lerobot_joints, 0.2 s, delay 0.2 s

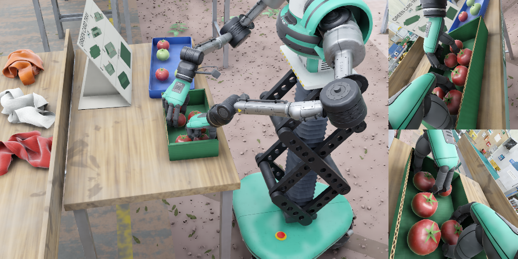R joints 38 14 -52 94 32 -64 -2, 481 73 25, 10 0 -100, 58 81 6, 44, tips 15 16 124, 24 75 125, 6 75 126, -10 43 56, -22 42 51. L joints 62 74 -86 117 71 -31 -6, 422 202 24, 7 0 -100, -63 77 -5, 43, tips 14 -17 124, 24 -75 125, 6 -75 125, -10 -42 56, -22 -42 51. Torso joints 316. Base. Camera 618 1382 1003, -11 -78 -61, -99 16 -2
{"right_j1.pos": 37.5, "right_j2.pos": 14.0, "right_j3.pos": -51.7, "right_j4.pos": 93.5, "right_j5.pos": 32.5, "right_j6.pos": -63.6, "right_j7.pos": -2.3, "right_grip.pos": 46, "right_thumb_x.pos": 14.9, "right_thumb_y.pos": 16.3, "right_thumb_z.pos": 124.3, "right_index_x.pos": 23.9, "right_index_y.pos": 75.1, "right_index_z.pos": 125.1, "right_middle_x.pos": 6.2, "right_middle_y.pos": 74.9, "right_middle_z.pos": 125.6, "right_ring_x.pos": -9.9, "right_ring_y.pos": 43.3, "right_ring_z.pos": 55.8, "right_little_x.pos": -22.2, "right_little_y.pos": 41.6, "right_little_z.pos": 51.0, "left_j1.pos": 61.9, "left_j2.pos": 74.1, "left_j3.pos": -86.2, "left_j4.pos": 116.9, "left_j5.pos": 70.6, "left_j6.pos": -30.8, "left_j7.pos": -6.4, "left_grip.pos": 45, "left_thumb_x.pos": 13.5, "left_thumb_y.pos": -17.2, "left_thumb_z.pos": 124.4, "left_index_x.pos": 23.7, "left_index_y.pos": -75.4, "left_index_z.pos": 125.5, "left_middle_x.pos": 6.2, "left_middle_y.pos": -75.4, "left_middle_z.pos": 125.4, "left_ring_x.pos": -10.4, "left_ring_y.pos": -42.4, "left_ring_z.pos": 56.1, "left_little_x.pos": -21.9, "left_little_y.pos": -41.8, "left_little_z.pos": 50.6, "t1.pos": 315.6, "forward.pos": 0.0, "left.pos": 0.0, "turn_left.pos": 0.0}

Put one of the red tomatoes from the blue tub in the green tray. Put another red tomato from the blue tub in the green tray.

{"right_j1.pos": 37.5, "right_j2.pos": 14.0, "right_j3.pos": -51.7, "right_j4.pos": 93.5, "right_j5.pos": 32.5, "right_j6.pos": -63.6, "right_j7.pos": -2.3, "right_grip.pos": 55, "right_thumb_x.pos": 15.3, "right_thumb_y.pos": 11.4, "right_thumb_z.pos": 124.3, "right_index_x.pos": 23.9, "right_index_y.pos": 80.9, "right_index_z.pos": 125.0, "right_middle_x.pos": 6.2, "right_middle_y.pos": 80.9, "right_middle_z.pos": 125.5, "right_ring_x.pos": -10.0, "right_ring_y.pos": 43.5, "right_ring_z.pos": 55.6, "right_little_x.pos": -22.0, "right_little_y.pos": 41.0, "right_little_z.pos": 51.0, "left_j1.pos": 61.9, "left_j2.pos": 74.1, "left_j3.pos": -86.2, "left_j4.pos": 117.0, "left_j5.pos": 70.6, "left_j6.pos": -30.8, "left_j7.pos": -6.4, "left_grip.pos": 53, "left_thumb_x.pos": 13.4, "left_thumb_y.pos": -12.5, "left_thumb_z.pos": 124.4, "left_index_x.pos": 23.8, "left_index_y.pos": -80.5, "left_index_z.pos": 125.5, "left_middle_x.pos": 6.2, "left_middle_y.pos": -81.0, "left_middle_z.pos": 125.4, "left_ring_x.pos": -10.6, "left_ring_y.pos": -42.6, "left_ring_z.pos": 55.9, "left_little_x.pos": -21.6, "left_little_y.pos": -41.8, "left_little_z.pos": 50.5, "t1.pos": 315.5, "forward.pos": 0.0, "left.pos": 0.0, "turn_left.pos": 0.0}
